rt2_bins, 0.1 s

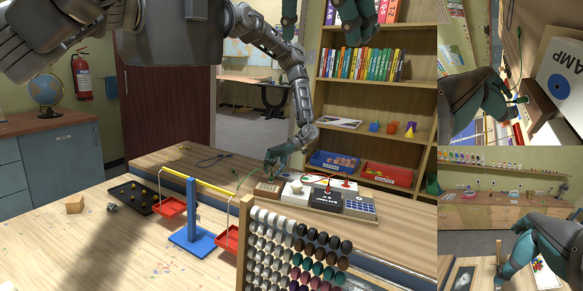R 616 -205 566, 10 44 -89, 98 -19 1, 96, tips 15 -12 123, 21 106 124, 4 106 125, -13 107 122. L 215 288 86, 31 -72 -62, 92 40 0, 13, tips 15 -27 124, 15 -67 125, 6 -43 74, -10 -40 66. Base. Camera 801 -549 539, -69 64 -33, 68 74 2

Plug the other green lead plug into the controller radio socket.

0 128 128 128 128 128 128 0 128 128 128 128 128 128 128 128 128 128 128 128 127 132 133 128 128 128 221 128 128 128 128 128 128 128 128 128 128 128 128 128 128 128
